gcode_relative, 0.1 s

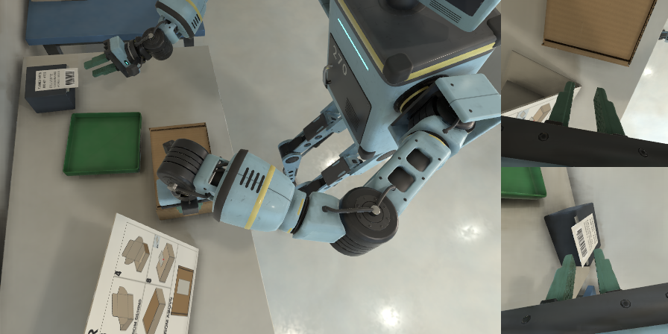R 775 -268 108, 94 -4 -34, 34 -1 94, 26. L 596 238 170, 0 -2 -100, -100 7 0, 28. Base. Camera 620 482 859, -24 -39 -89, -95 29 13

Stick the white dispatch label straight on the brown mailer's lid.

T1 G91 G1 X12.9 Y-1.4 Z-6.9 A-0.1 B-1.3 C0.0 S26.1
